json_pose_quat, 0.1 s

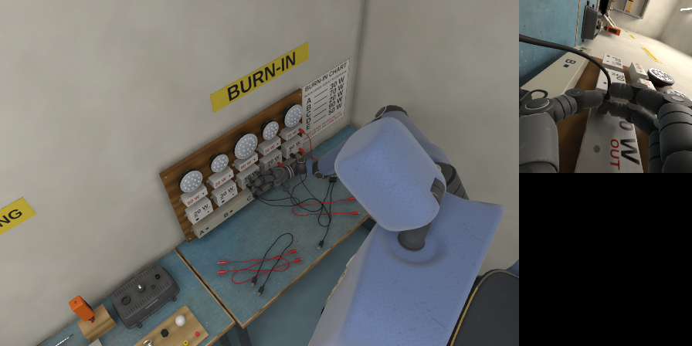R 788 -367 161, 42 91 0, -20 9 98, 6, tips 0 -15 160, 15 13 159, -15 14 163. Base. Camera 8 395 1424, 47 -50 -73, -78 -61 -8
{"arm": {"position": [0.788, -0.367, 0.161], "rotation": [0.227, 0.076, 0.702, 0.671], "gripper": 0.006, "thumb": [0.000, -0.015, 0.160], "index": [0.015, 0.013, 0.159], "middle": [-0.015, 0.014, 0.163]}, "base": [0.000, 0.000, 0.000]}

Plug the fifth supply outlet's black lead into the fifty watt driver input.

{"arm": {"position": [0.785, -0.366, 0.161], "rotation": [0.218, 0.065, 0.705, 0.671], "gripper": 0.000, "thumb": [0.000, -0.012, 0.156], "index": [0.015, 0.014, 0.159], "middle": [-0.015, 0.010, 0.158]}}
